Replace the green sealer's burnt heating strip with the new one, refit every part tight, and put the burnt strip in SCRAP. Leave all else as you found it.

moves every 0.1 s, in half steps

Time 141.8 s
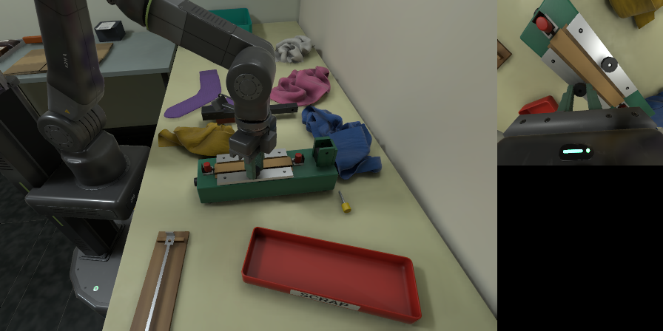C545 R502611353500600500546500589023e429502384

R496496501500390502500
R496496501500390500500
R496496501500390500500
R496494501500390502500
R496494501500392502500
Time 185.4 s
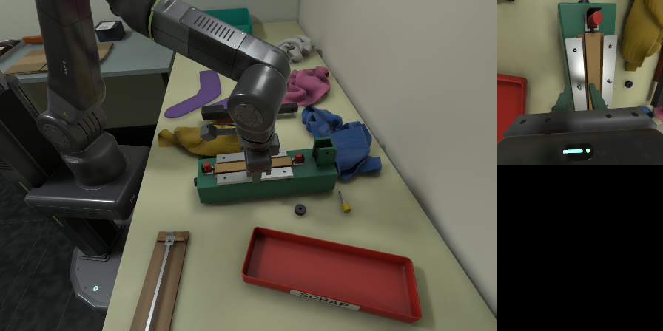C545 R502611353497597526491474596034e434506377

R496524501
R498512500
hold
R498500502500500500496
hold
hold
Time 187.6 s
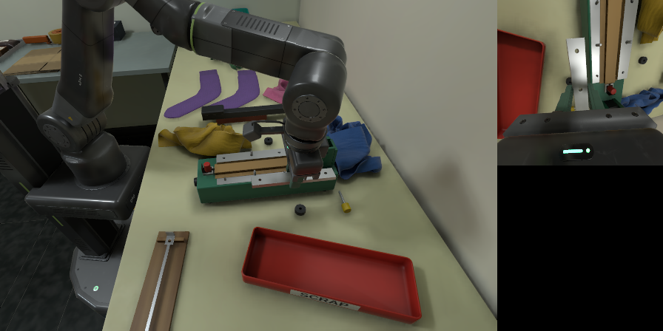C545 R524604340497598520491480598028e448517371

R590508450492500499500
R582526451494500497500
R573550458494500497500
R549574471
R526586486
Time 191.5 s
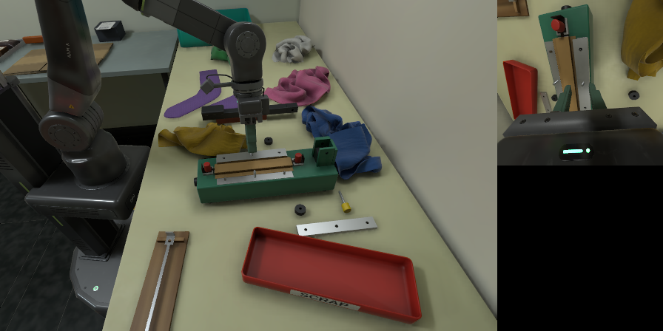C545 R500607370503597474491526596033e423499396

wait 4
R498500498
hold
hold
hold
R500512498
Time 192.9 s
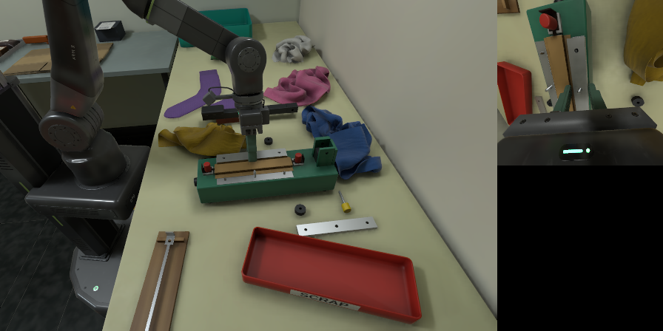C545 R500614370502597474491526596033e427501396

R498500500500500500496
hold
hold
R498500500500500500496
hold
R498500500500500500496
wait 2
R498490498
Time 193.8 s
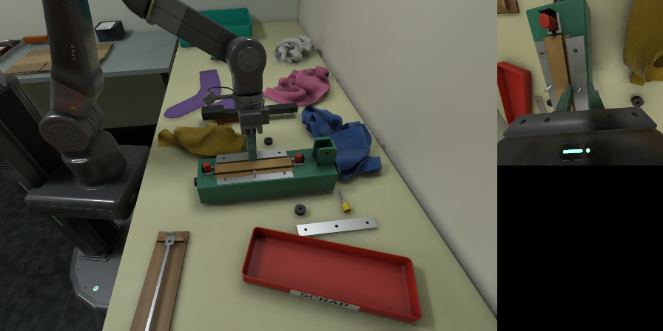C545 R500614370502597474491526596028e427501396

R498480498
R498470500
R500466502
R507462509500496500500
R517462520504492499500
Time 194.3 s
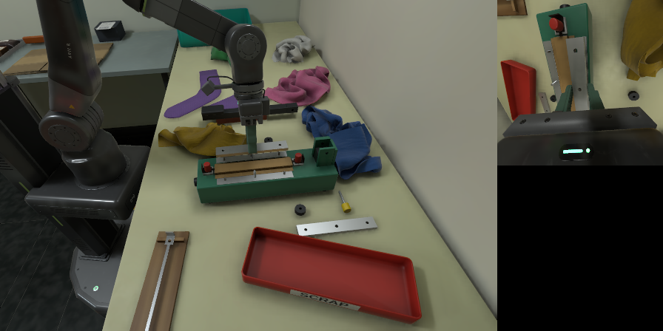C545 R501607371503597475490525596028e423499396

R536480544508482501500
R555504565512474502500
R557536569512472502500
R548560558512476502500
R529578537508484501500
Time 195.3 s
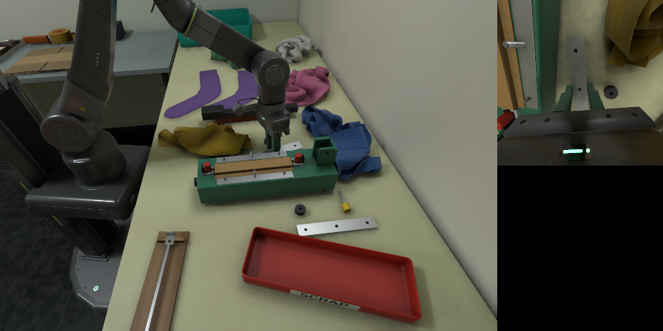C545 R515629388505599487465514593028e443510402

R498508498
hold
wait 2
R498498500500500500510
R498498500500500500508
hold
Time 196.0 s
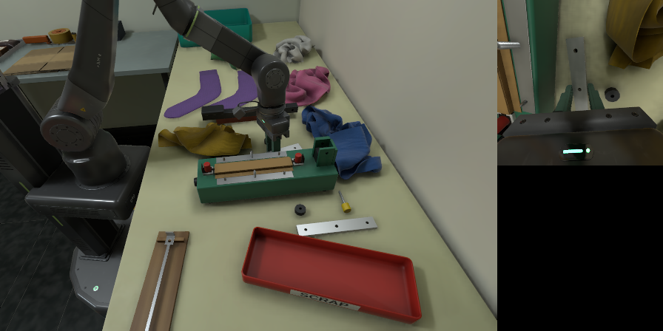C545 R515630388505599487465514593029e444511402

hold
hold
hold
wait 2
R498486500
R498468500
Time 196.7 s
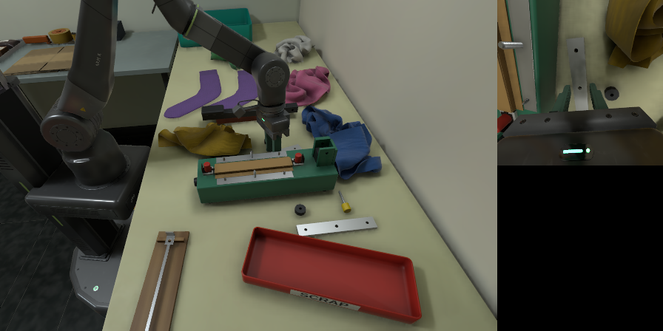C545 R515629388504599487465514593036e443510402

R498446498
R495430493500502500500
R486418482502506500500
R476418469504508501500
R465430452506512503500
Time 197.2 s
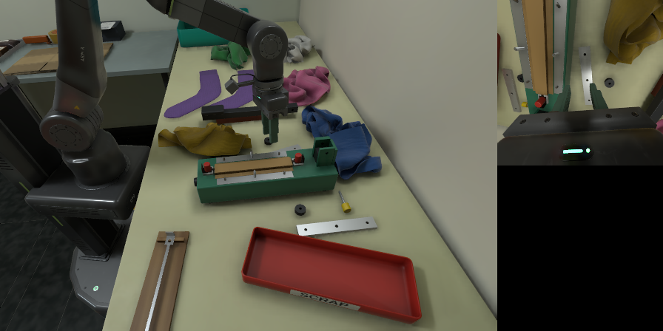C545 R512609383504599489470512595036e432504399

R456448439508518503500
R448470430510520503500
R446484426510520503500
R448498430510520503500
R456508441508518501500
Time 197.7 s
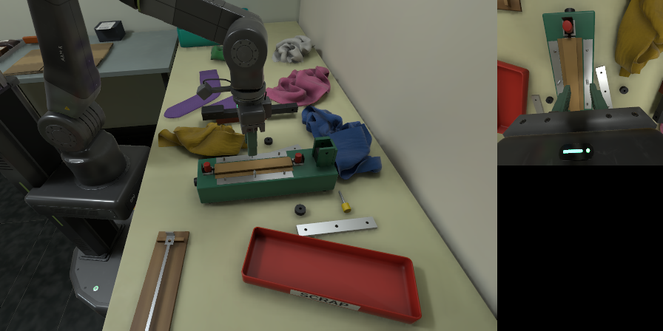C545 R500603366500600498486502599036e422499390

R473518465504510501500
R486524486502504502500
R496518497
hold
hold
hold
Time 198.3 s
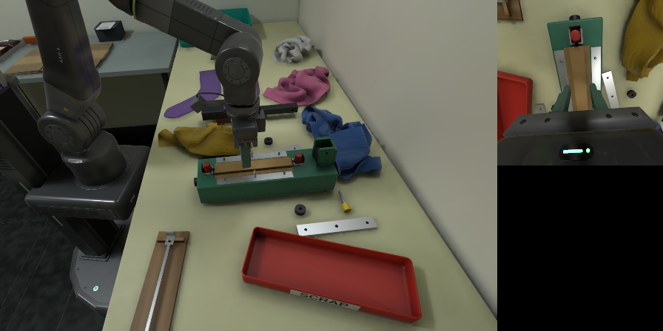C545 R496608361500600500491500600036e423499388

R498498500
R498500500
R498512500
R498526500
R498530500
R498524500
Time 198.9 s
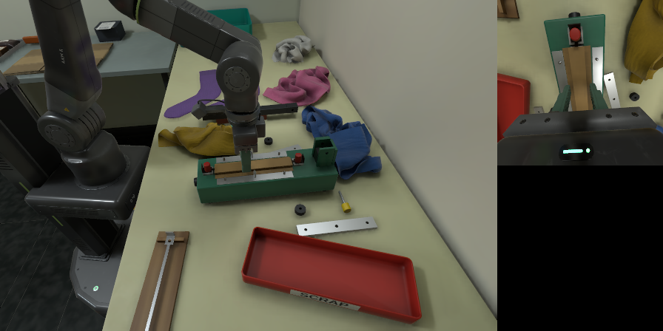C545 R496612361500600500491500600036e425500387

R498512500
hold
R498500502
R498500502500500498497
hold
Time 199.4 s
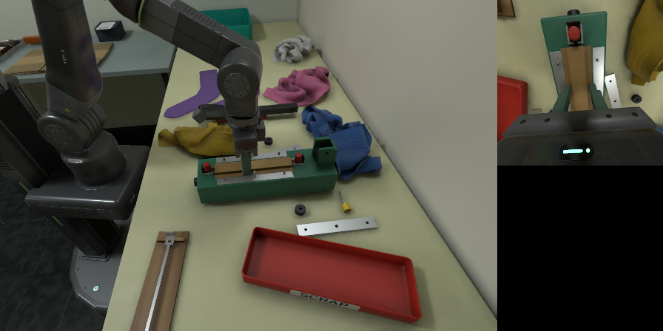C545 R496614361500600500491500600036e426501387

hold
R498498500500500500497
hold
R498498500500500500497
hold
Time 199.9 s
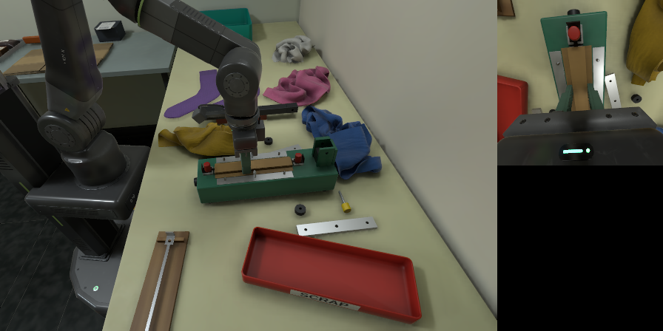C545 R496614361500600500491500600028e426501387

R498498500500500500497
hold
R498498500500500500497
R498498500500500500497
hold
R498500500500500500497
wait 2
R500482500
R498462498
R496442488
R490434473
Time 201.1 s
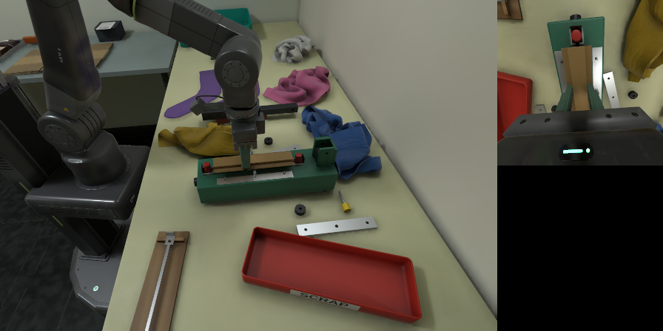C545 R496607360500600500491500600027e423499387

R484460440
R476500412
R478538408
R480562422
R487584449
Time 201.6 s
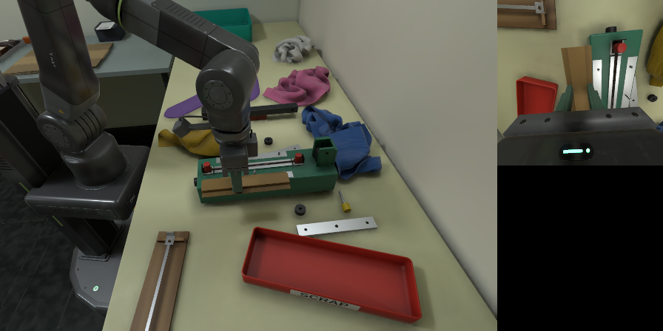C545 R491609340500600501491499600027e424501379

R493594475
R495584493
R498562498
R498540500
R498524502
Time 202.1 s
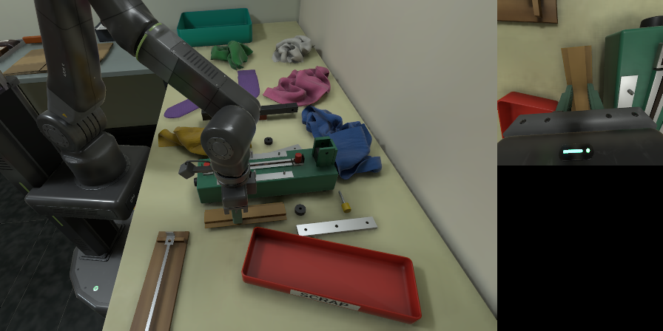C545 R491629336500600500491500600027e435507374

hold
hold
R498498500
hold
R498500500500500500511
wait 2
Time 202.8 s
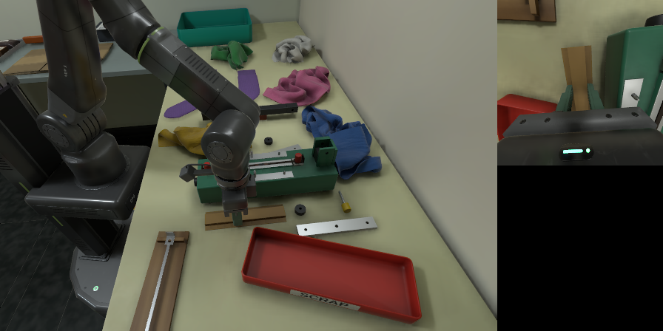C545 R490630336500600500491500600027e436507374

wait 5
R498498502
hold
hold
hold
R498480502
R498460502
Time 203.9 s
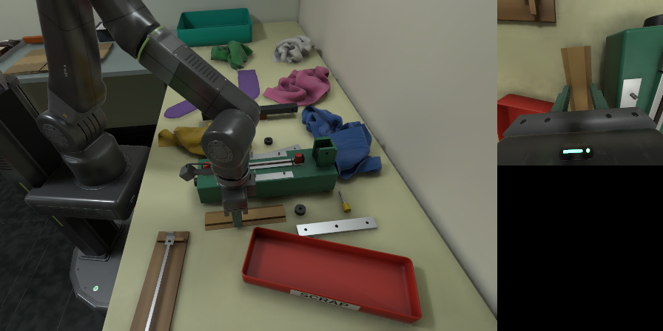C545 R491629337500600500491500600038e435507374

R503432504
R511414509500500500497
R529408524
R549416538
R567440552
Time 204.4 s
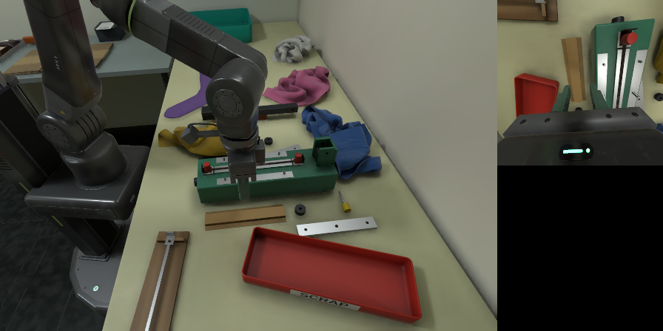C545 R497608341500600500491500600035e427502380

R579464560500500500497
R585482565
R587492565500500500496
R583498564
R574502559
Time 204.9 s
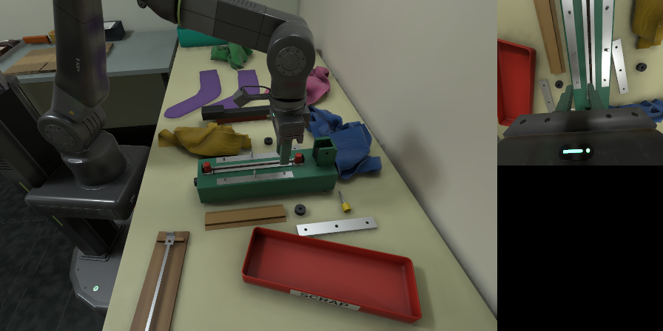C545 R520603358499600500491500600028e439508386

R552512540
R527520521
R509514507
hold
R498500500
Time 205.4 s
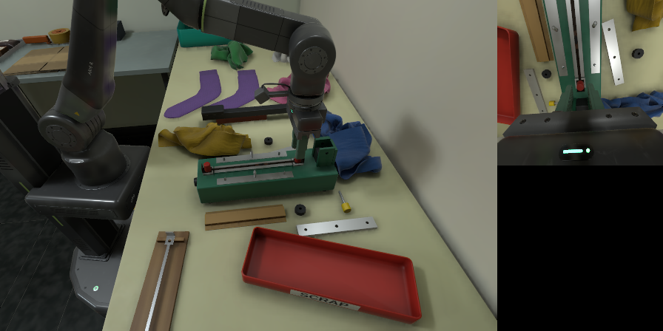C545 R527606364499600500491500600028e445512388

hold
hold
hold
R498512500
R498528500
R498532500
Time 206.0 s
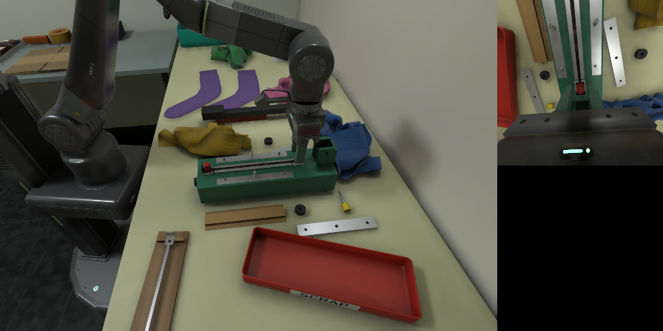C545 R527610364499600500491500600028e447513388

R498526500500500498500
R498514500
R498504500
hold
R498498500500500500472
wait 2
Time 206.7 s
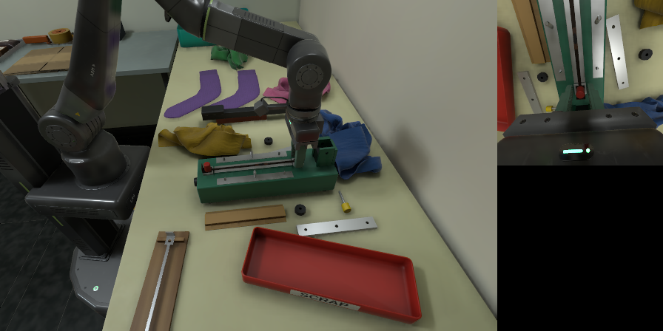C545 R527613364500600500491500600028e447513388

hold
hold
hold
hold
hold
R500498500501500490500
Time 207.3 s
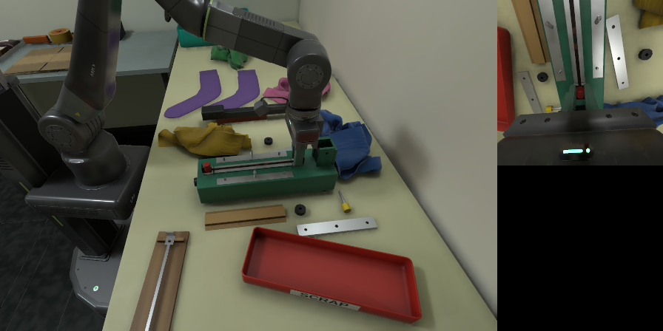C545 R527613364501600500491500600015e447513388

R500496500502500482500
R500494500503500477500
R500492500503500477500
R500496500500500484500
R500498500499500496500
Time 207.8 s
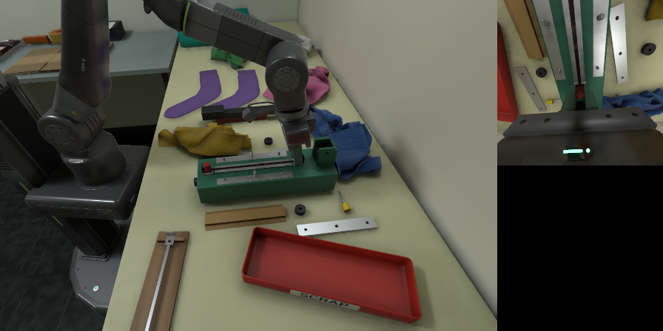C545 R528612364517598501491500600015e441509387

R498498500499500508500
R498498500498500518500
R498498500499500522500
R496498501499500522500
R496498501498500512500
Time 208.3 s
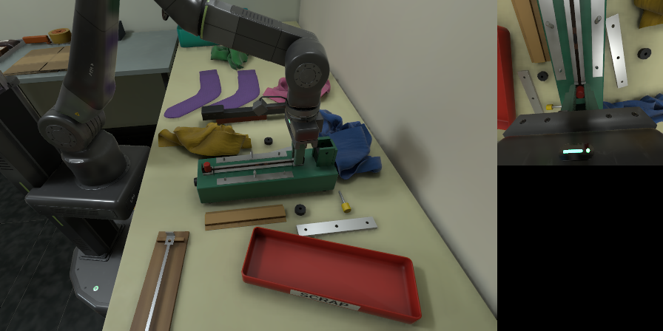C545 R528612364501600500491500600015e446512388

R498498500499500504500
hold
hold
R498484500
R500468498
R506452485
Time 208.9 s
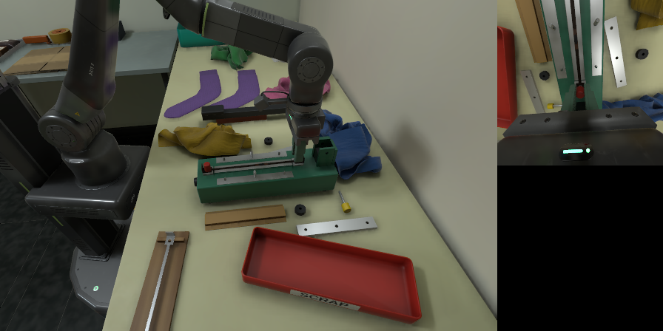C545 R528609364500600500491500600015e446512388

R514450468
R525478442
R534516423
R536548423
R530566436
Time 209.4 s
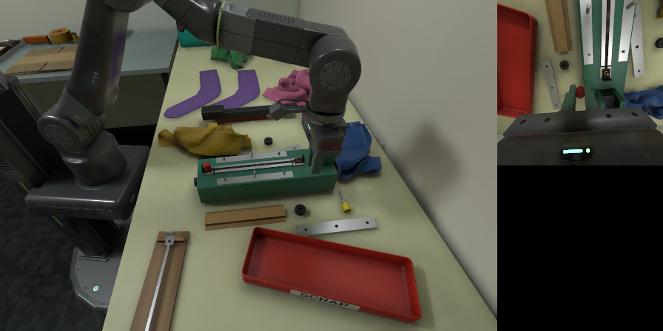C545 R534606350500600500491500600015e453519380

R519580457
R509588477
R501576494
R498556500
R498534500
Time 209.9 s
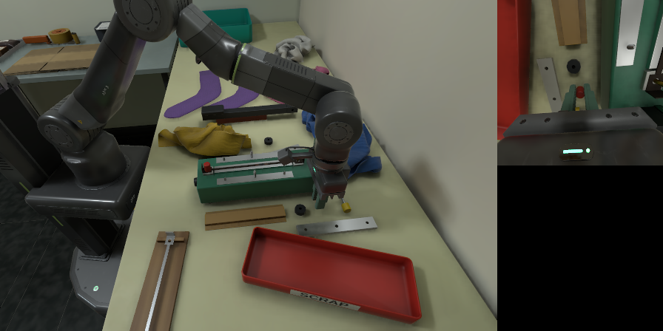C545 R538628342500600500491500600015e462528376

R498520500
R498508500
hold
hold
R498498502500500500513
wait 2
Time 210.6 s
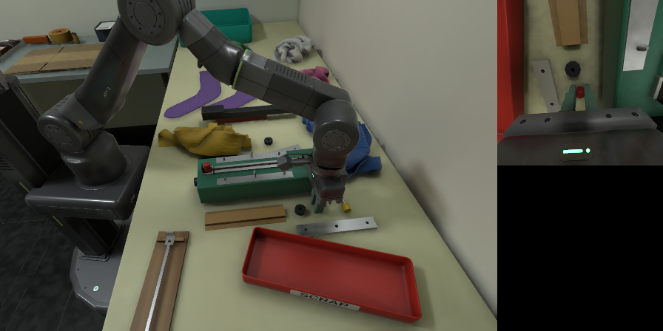C545 R538631342500600500491500600015e463529376

hold
hold
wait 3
R498484500
R498464500
R494436501
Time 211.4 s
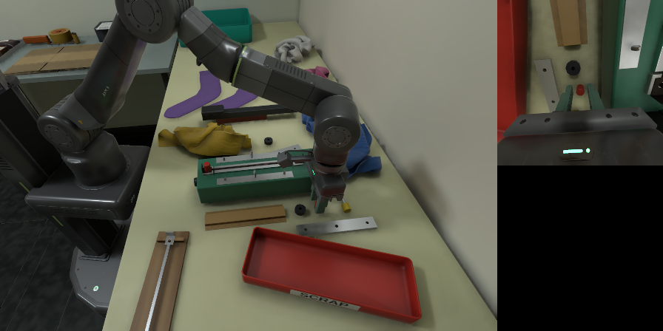C545 R538628342500600500491500600028e462528376

R488414504
R469408510
R447414515
R424432520
R409454526
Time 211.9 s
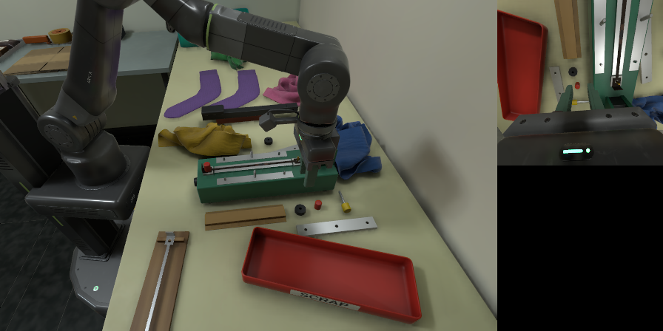C545 R527606345500600500491500600028e447514379

R401476529
R397490528
R395496528
R395496530
R397496530
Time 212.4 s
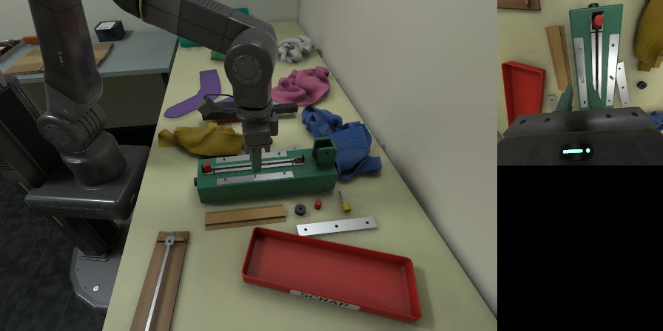C545 R502603352501600500491500600028e424500385

R397496528
R401498527
R411502526
R440512518
R469520508
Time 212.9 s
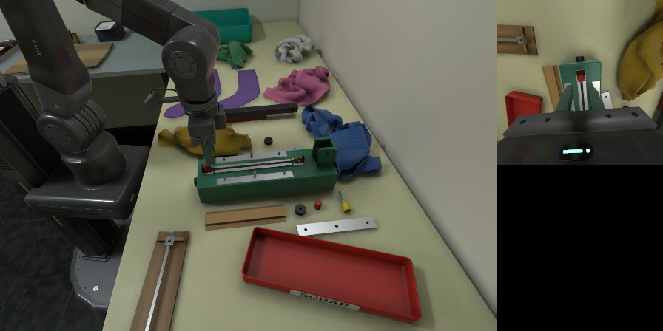C545 R475604359501600500491500600028e405494389

R488516502
R496506501
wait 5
R500500500
hold
hold
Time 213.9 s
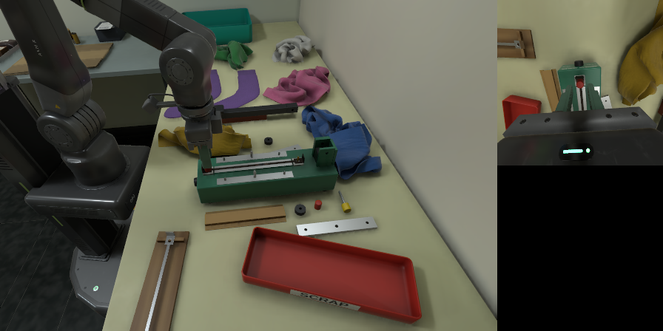C545 R474606359500600500491500600028e405494389

hold
R500514500
R500528500
R498532500
R498526500
R498516500
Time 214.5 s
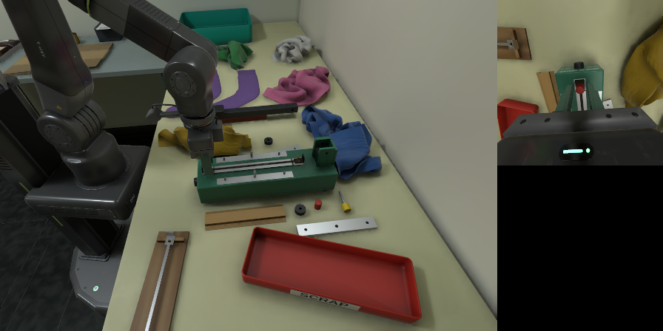C545 R474612359500600500491500600028e409495388

hold
hold
R500498500500500500472
hold
hold
hold
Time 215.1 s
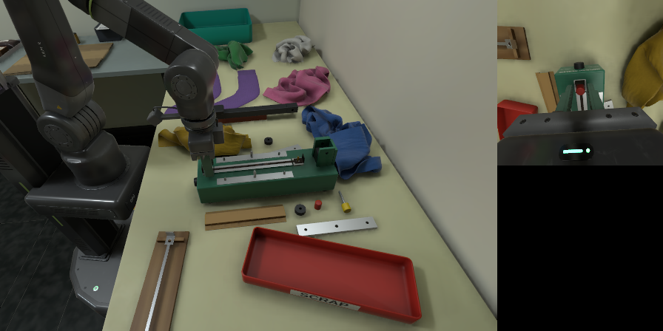C545 R474613359500600500491500600027e410495388

hold
R498500500
hold
hold
R498498500499500510500
R496496501498500518500
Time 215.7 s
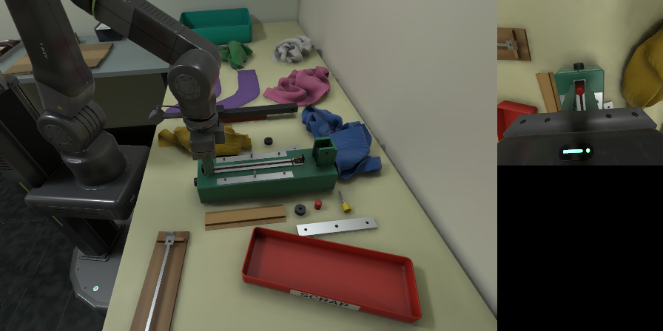C545 R474613359495600500491500600015e411495388

R496494501497500523500
R496494501497500523500
R498498500500500514500
hold
R498498500501500490500
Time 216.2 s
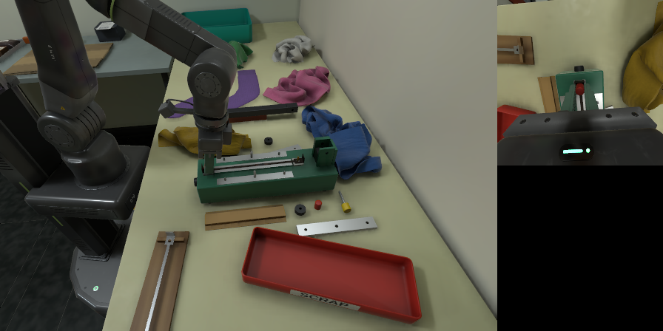C545 R474612359484599499491500600015e417497388

R498498500502500482500
R500498500501500478500
R500498500501500478500
R500498500500500486500
hold
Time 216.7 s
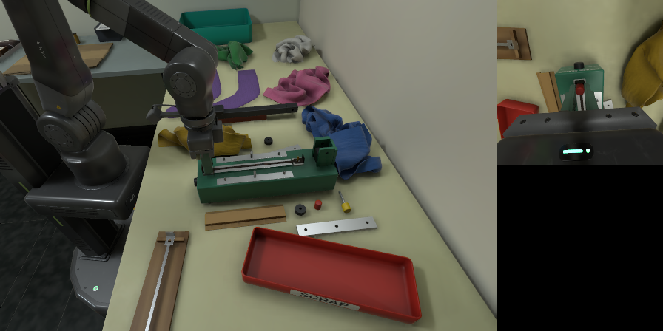C545 R474612359500600500491500600015e409495388

hold
hold
R498486500
R498470500
R491452491
R481450478
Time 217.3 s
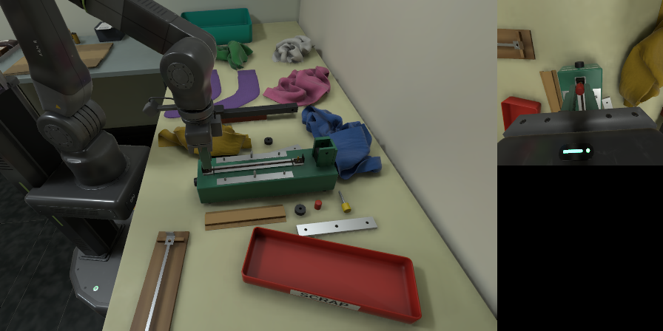C545 R474608359500600500491500600015e405494389

R462480459
R448522444
R451556446500500500500
R462572457
R476582473
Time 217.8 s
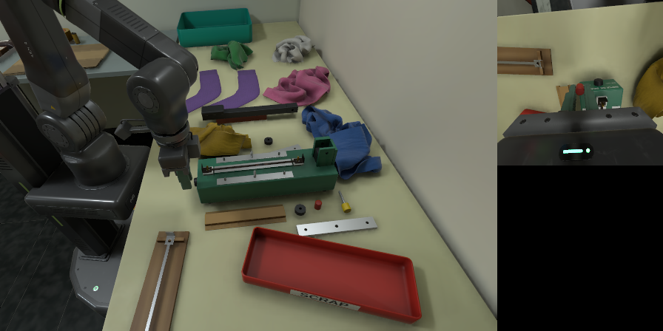C545 R463613346500600500491500600015e405494385

R488584487
R496570497
R498550500
R498532500
R498520500
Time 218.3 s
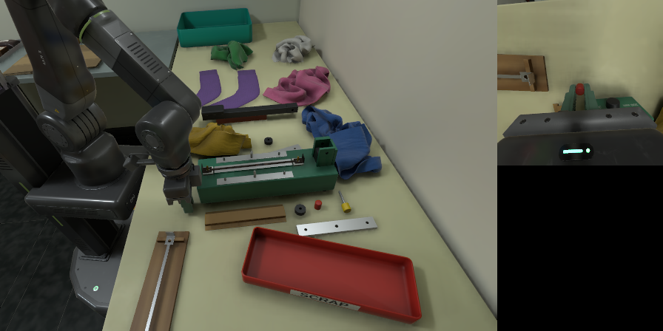C545 R461630344500600500491500600015e417498379

hold
hold
hold
R500500502500500500513
hold
hold
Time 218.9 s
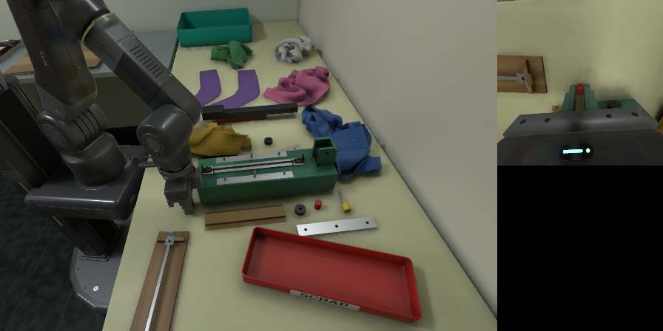C545 R461631344500600500491500600015e418498379

hold
hold
R498498500
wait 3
R498484500
R500466500
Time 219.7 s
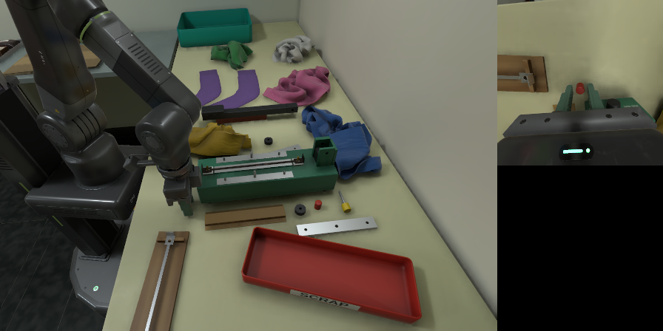C545 R461629344500600500491500600028e417498379

R502442502
R505422505
R518410512
R535412520500500500486
R558428529
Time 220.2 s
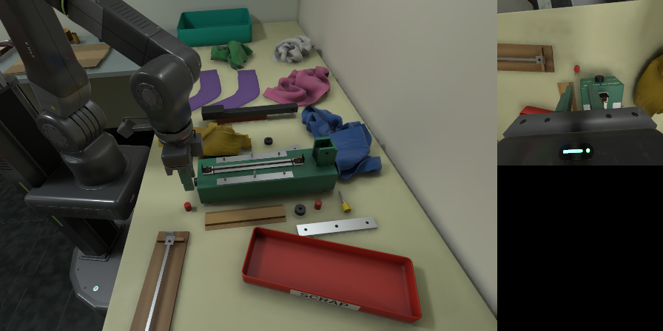C545 R465610346500600500491500600028e404494386

R576450538
R584474543
R589490545
R584502543
R576510538
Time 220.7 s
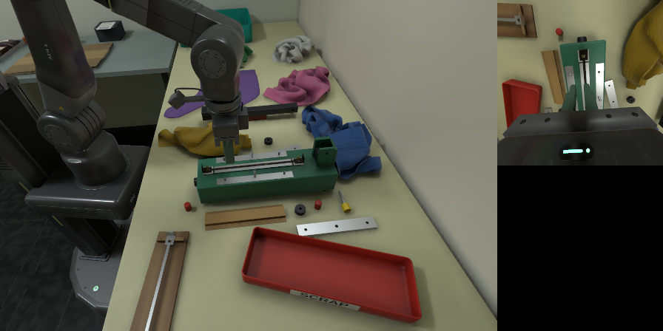C545 R490603358500600499491501600014e415496388

R548518526
R522524513
R505516505
hold
hold
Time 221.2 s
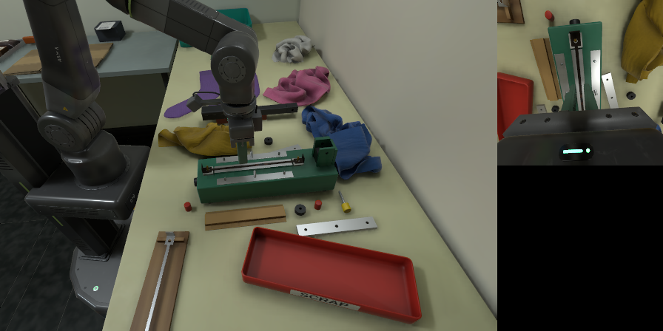C545 R495607361500600500491500600014e421499388

hold
hold
R500514500
R500526500
R498530500
R498524500
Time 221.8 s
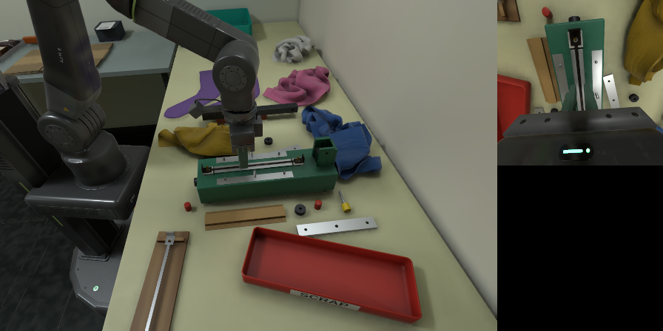C545 R495612361500600500491500600014e424500388

R498514500
R498504500
R498500500500500500497
hold
hold
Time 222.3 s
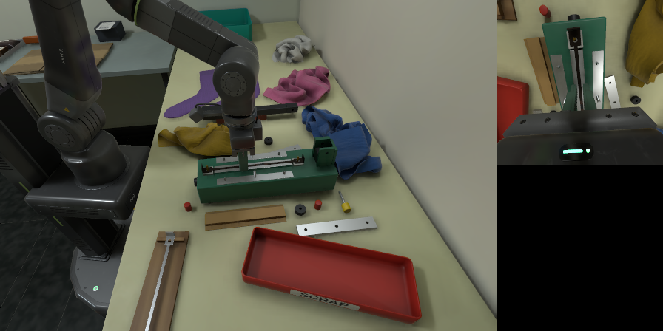C545 R495614361500600500491500600011e425500387

R498500500500500500497
hold
R498500498500500500497
hold
R498500500
R498500502500500500506
hold
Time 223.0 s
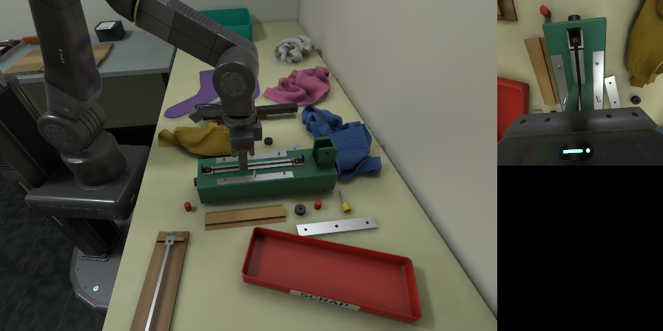C545 R495614361500600500491500600005e425500387

hold
hold
hold
hold
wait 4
R498484500
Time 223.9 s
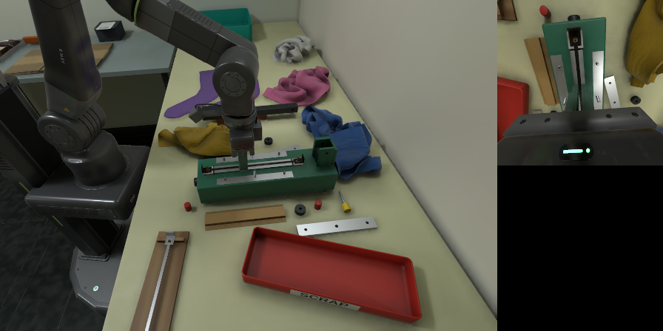C545 R495614361500600500491500600005e425500387

R500464500
R499436496
R505420489500502500500
R521434461500508500500
R539464430500512500500
